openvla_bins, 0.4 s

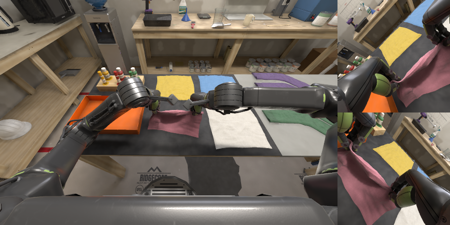R 115 0 515, -2 61 79, -24 -77 59, 0, tips 17 42 122, 21 55 125, 5 54 125, -12 51 122, -27 82 109. L -58 -14 510, 0 60 80, -18 79 -59, 0, tips 15 -35 124, 24 -45 124, 4 -45 125, -12 -47 122, -27 -49 109. Base. Head 0 52. Camera 494, 0 -61 -79

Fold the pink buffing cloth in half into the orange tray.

128 100 119 128 128 128 0 128 128 128 128 127 128 128 128 128 128 127 128 128 127 128 127 101 124 128 128 128 1 128 128 128 128 128 128 128 128 128 128 128 128 128 128 128 128 128 128 128 128
